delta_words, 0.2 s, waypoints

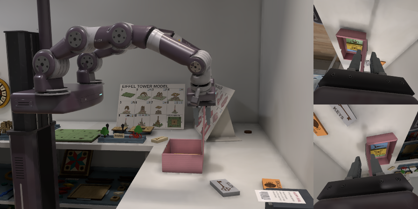R 158 232 1170, 10 92 38, -99 4 16, 30. L 210 231 1510, -5 92 -39, 98 -2 -18, 30. Base. Camera 1208, 0 15 99, 100 2 0

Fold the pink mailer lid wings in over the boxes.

R down 20 away 9 cw 1 open 1 L down 20 near 10 cw 1 open 1 B500500500
